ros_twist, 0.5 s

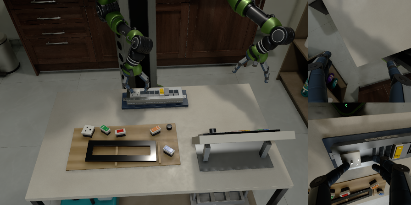R 372 -277 884, 25 5 -97, 51 84 18, 51, tips 0 -32 144, 12 37 147, -12 37 147. L 656 172 958, 0 0 -100, -86 -51 0, 126, tips 0 75 145, 12 -74 147, -12 -74 147. Base. Camera 1207 -717 1762, -59 37 -72, 55 83 -2

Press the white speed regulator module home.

right_twist: {linear: {x: 0.017, y: 0.004, z: 0.055}, angular: {x: 0.00, y: -0.07, z: -0.07}}
right_gripper: {position: 0.076}
right_thumb: {thumb_x: 0.000, thumb_y: -0.023, thumb_z: 0.000}
right_index: {index_x: 0.000, index_y: 0.007, index_z: 0.000}
right_middle: {middle_x: 0.000, middle_y: 0.007, middle_z: 0.000}
left_twist: {linear: {x: 0.002, y: 0.000, z: -0.001}, angular: {x: 0.00, y: 0.00, z: 0.00}}
left_gripper: {position: 0.126}
left_thumb: {thumb_x: 0.000, thumb_y: 0.000, thumb_z: 0.000}
left_index: {index_x: 0.000, index_y: 0.000, index_z: 0.000}
left_middle: {middle_x: 0.000, middle_y: 0.000, middle_z: 0.000}
cmd_vel: {linear: {x: 0.000, y: 0.000}, angular: {z: 0.000}}
